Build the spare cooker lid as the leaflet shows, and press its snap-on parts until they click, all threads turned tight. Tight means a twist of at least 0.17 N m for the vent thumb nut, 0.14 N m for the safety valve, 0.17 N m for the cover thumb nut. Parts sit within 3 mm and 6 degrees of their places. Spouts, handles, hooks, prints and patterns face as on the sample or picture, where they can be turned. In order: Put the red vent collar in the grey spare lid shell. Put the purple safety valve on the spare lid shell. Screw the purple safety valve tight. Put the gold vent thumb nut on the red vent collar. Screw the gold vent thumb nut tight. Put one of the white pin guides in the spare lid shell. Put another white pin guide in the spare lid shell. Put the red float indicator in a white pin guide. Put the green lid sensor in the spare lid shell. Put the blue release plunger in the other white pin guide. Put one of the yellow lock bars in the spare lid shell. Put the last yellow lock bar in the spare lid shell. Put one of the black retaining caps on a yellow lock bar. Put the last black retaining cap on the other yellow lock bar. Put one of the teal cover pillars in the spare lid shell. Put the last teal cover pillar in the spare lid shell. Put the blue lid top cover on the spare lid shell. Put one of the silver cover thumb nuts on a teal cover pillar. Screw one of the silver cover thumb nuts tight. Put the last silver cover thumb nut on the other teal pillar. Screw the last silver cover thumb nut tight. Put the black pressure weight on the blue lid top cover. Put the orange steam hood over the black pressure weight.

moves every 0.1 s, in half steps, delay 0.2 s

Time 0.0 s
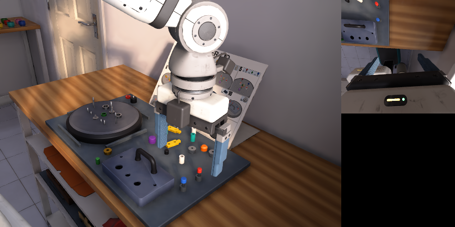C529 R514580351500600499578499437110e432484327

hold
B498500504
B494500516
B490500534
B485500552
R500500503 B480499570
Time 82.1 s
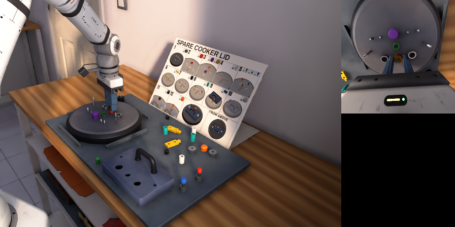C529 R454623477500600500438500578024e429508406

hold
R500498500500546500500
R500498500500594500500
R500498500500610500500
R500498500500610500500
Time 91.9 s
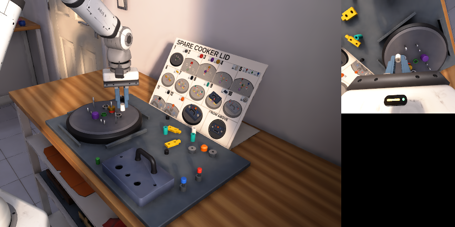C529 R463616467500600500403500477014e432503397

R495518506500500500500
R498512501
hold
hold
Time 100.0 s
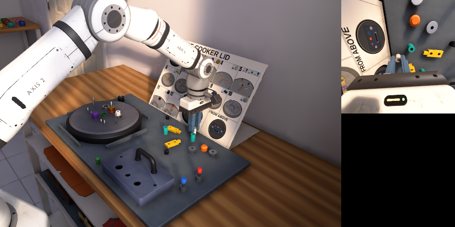C529 R527633458500600500426500433015e468529402

hold
R496486501
R488474504
R461460512
R431454522
R407450530500498500500
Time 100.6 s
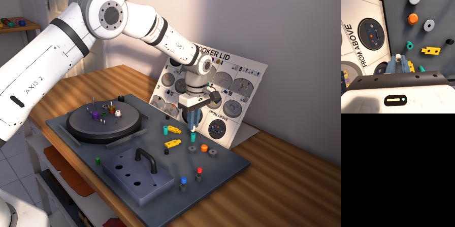C529 R524628460500600500426500433015e465525401

R393450534
R387454536
R384458535500498503500
R382464536
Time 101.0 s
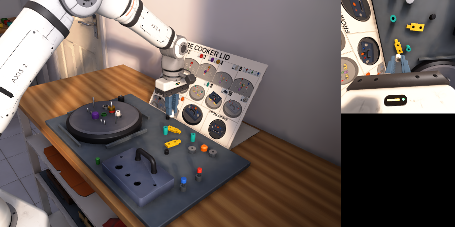C529 R501618467501600500427501432015e451514401

R382470539500498500500
R381476538500498500500
R381482538
R382494539500498503500
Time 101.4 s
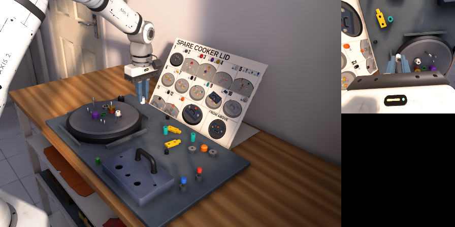C529 R475611475501600500428500431015e438508402

R388508537
R409528529
R434540519
R464540512
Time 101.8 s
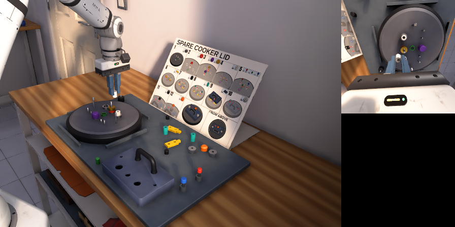C529 R452613483500600499428500430015e427507406

R484532505
R496518501
R500510500
hold
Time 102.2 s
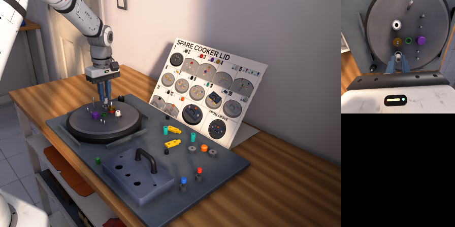C529 R446620484500600500428500430015e426510409

hold
hold
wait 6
R499504498
R499510498
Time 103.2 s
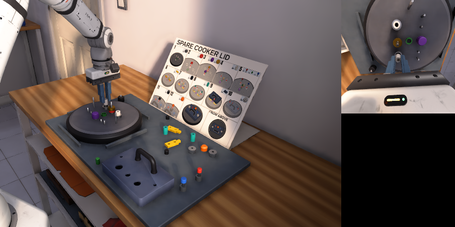C529 R447620485500600500428500430015e426510409

R500510500
R500508500
R500506500
R500506500
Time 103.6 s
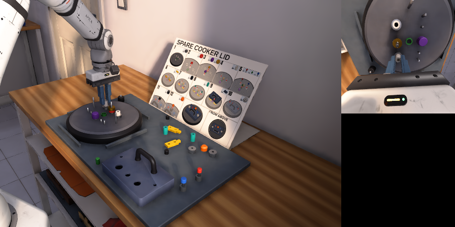C529 R446622484500600500429500430015e426511410

hold
hold
hold
R499504498
R499510498
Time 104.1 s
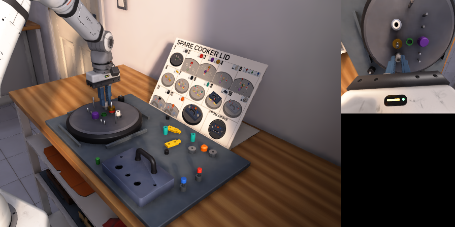C529 R446623484500600500429500430015e426511410

R500516500
R500516500
R500522500
R500526500
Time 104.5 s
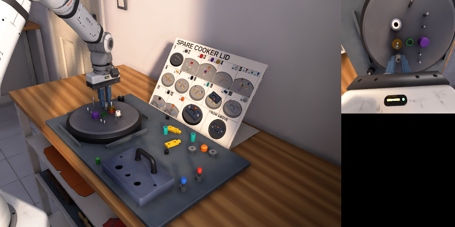C529 R446624484500600500429500430015e426512411

R500526500
hold
hold
R500520500
R500512500
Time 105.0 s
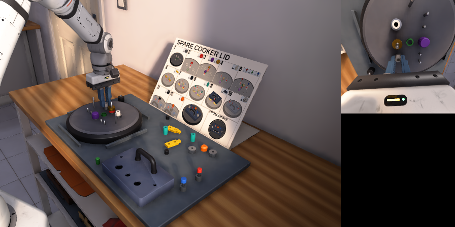C529 R446624484500600500428500430015e427512411

R500504500
R500498500
hold
hold
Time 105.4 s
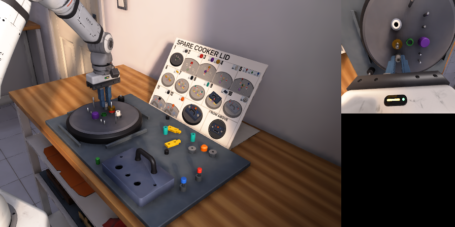C529 R446624484500600500428500430015e426512411

R500496500500500500510
R500496500500500500508
hold
hold
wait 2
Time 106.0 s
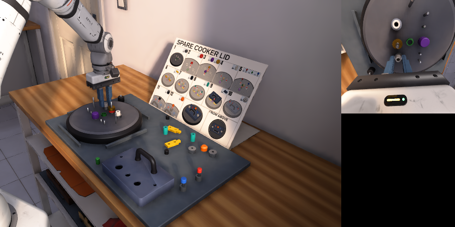C529 R446624485500600500428500430023e426511411

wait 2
R499486498
R504470495500500500503
R519450478
R540442457500498500500
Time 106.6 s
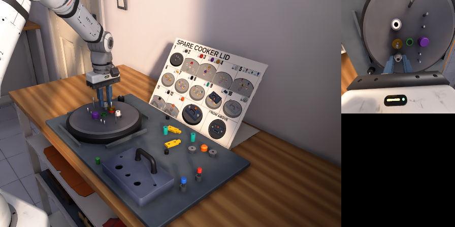C529 R446622484500600500428500430023e426510409

R562448433
R581464414
R589480405500498500500
R591492404
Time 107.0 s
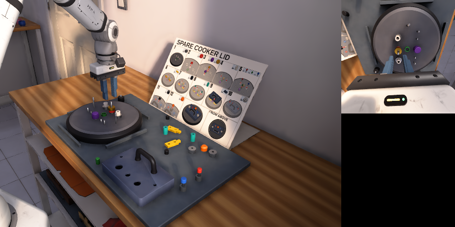C529 R457611473500600500429500429026e430502397

R591498404499498498500
R591502404
R589506403499498498500
R591510404
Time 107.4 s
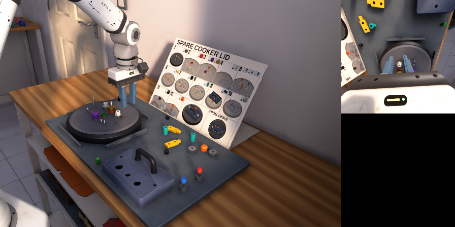C529 R477609452500600500430500428026e436497386

R591512404499498498500
R591514404
R591518404500498500500
R589520405
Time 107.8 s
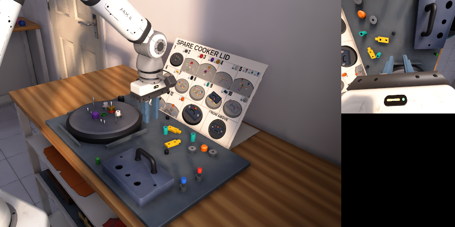C529 R496611431500600500431500428026e444497377

R589522408499498498500
R585524411
R572526423
R558524441
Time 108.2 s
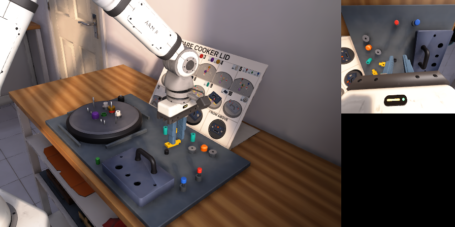C529 R516616411500600501432500427026e455500371

R535522466
R516520485
R504512495
hold
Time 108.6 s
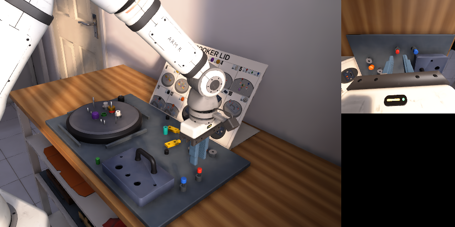C529 R526621400500600500432500427026e461503369

hold
hold
R501500502
hold
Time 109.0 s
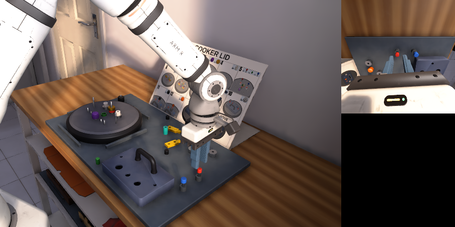C529 R526622399500600500432500427026e461503369

hold
hold
R502508499
R503516500500498500500
R503524500
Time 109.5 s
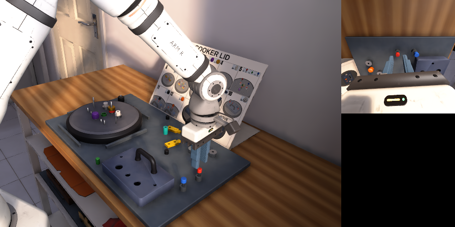C529 R527623399500600500432500427026e462504369

R503526500
R502522499
R500514500
R500506500
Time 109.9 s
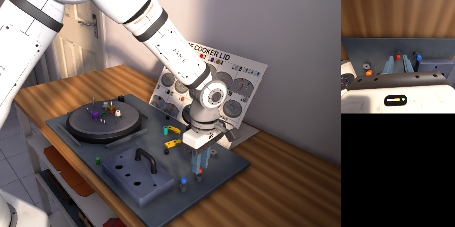C529 R527628399500600500433500426026e465506370

R500502500
R500500500
R500500500500500500474
hold
hold
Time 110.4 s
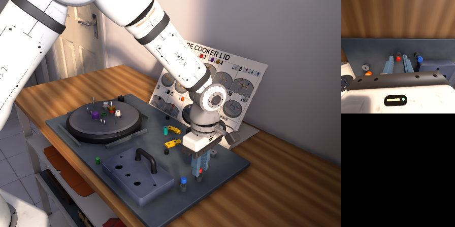C529 R527629399500600500433500426026e465506370

hold
hold
hold
hold
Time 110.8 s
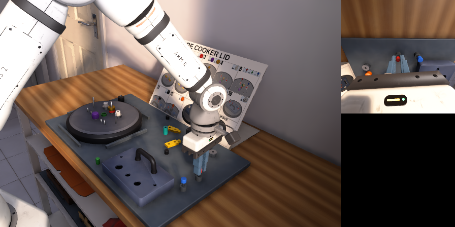C529 R527629399500600500433500426011e465506370

hold
R500484500
R497470502
R482460516
R467460535
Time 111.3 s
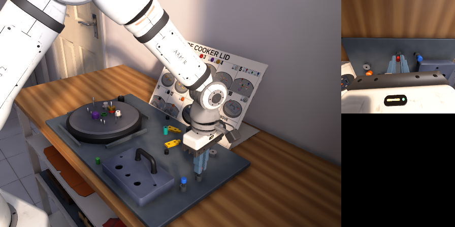C529 R527626400500600500433500426011e463505370

R443462561
R425464579
R413468591
R410472593501498502500
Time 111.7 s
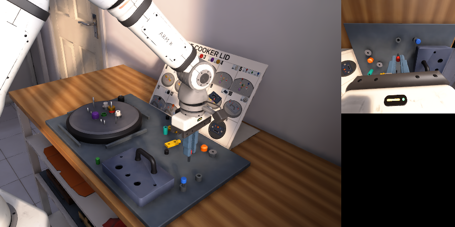C529 R516617412501600500433500426011e454500373

R408474594
R409476596
R409478596
R409480596500498503500
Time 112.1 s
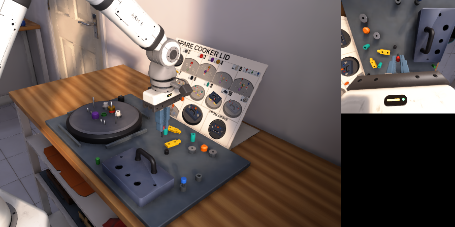C529 R496611432501600500433500425011e443497379

R409482596
R409486596
R409488596
R409490596501498502500
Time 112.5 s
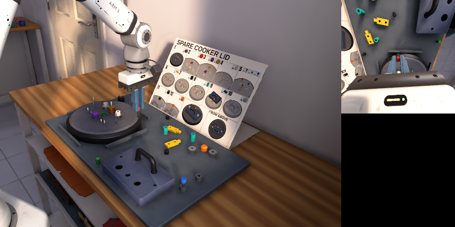C529 R476607453500600499434500425011e435498387

R409496596
R413502593
R424510582
R439516566
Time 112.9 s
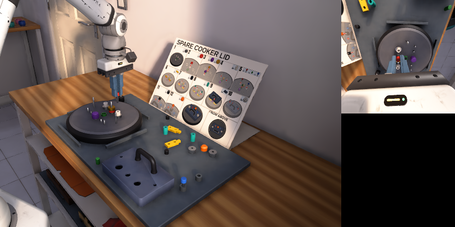C529 R456606474500600499435499424011e428502398

R461522542
R478522521
R493516508
R498510501
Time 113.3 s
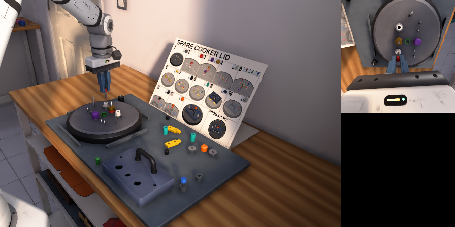C529 R447611484500600500435499424011e425507406

hold
hold
hold
hold
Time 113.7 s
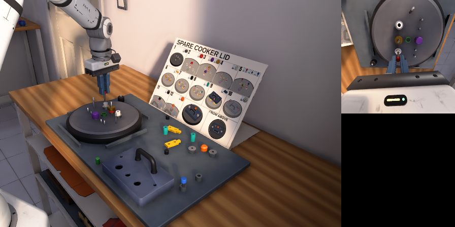C529 R446612485499600500435500424011e425507406

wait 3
R502506499
R502514499
R500518500
R500518500
R500522500
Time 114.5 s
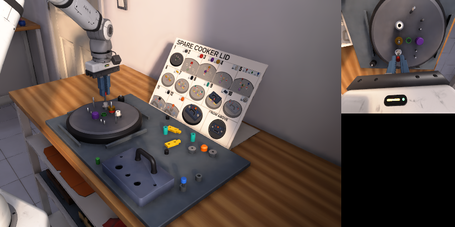C529 R447615485499600500435500424011e426508407

R500526500
R499522498
R499514498
R500506500
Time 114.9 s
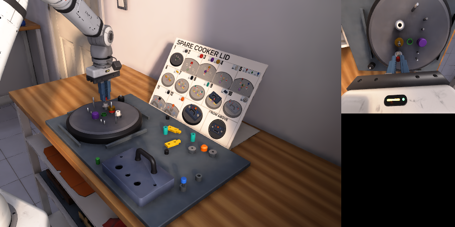C529 R447620485499600500435500424011e426510409

R500502500
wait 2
R500502500499500498510
R500502500499500498508
hold
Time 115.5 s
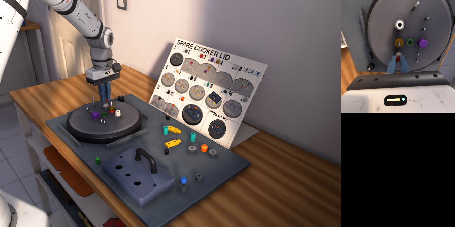C529 R447620484500600500435500424011e426510409

hold
hold
hold
hold
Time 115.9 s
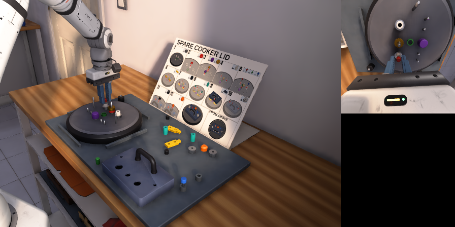C529 R447621484500600500435500424019e426510410

hold
hold
hold
hold
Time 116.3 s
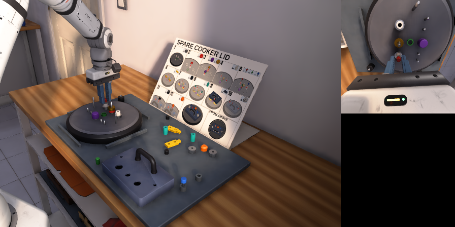C529 R447621485500600500435500424019e426510409

hold
hold
hold
hold
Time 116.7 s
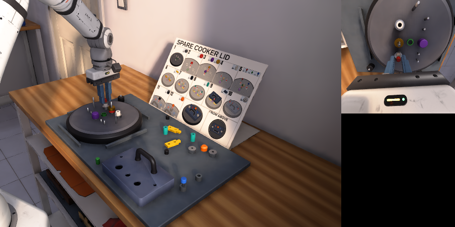C529 R447621485500600500435500424019e426510409

hold
hold
R500486500
R501472494500498500506
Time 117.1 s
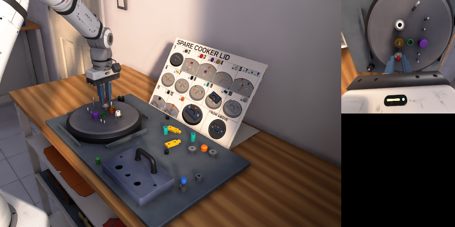C529 R447621485500600500435500424019e426510409

R503466470501492502500
R507470442500482500500
R510482410500470500500
R512494386500458500500
